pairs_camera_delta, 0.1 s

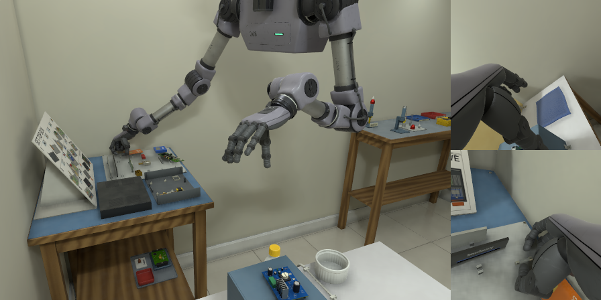R -507 30 1545, -6 99 15, -88 -12 46, 11, tips 16 28 108, 23 65 109, 5 44 74, -11 40 67, -27 38 59. L 54 23 734, -19 98 1, 79 15 59, 96, tips 15 12 123, 26 -105 124, 5 -106 125, -16 -106 122, -40 -102 103. Base. Camera 566, 1 -94 -34

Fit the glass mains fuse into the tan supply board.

R: position x=+0 y=+1 z=+0 thumb thumb_x=+0 thumb_y=+0 thumb_z=+0 index index_x=+0 index_y=+0 index_z=+0 middle middle_x=+0 middle_y=+0 middle_z=-1 ring ring_x=+0 ring_y=+0 ring_z=+0 little little_x=-1 little_y=+0 little_z=+0 | L: thumb thumb_x=+0 thumb_y=+0 thumb_z=+0 index index_x=+0 index_y=+0 index_z=+0 middle middle_x=+0 middle_y=+0 middle_z=+0 | base forward=+0 left=+0 turn_left=+0.0
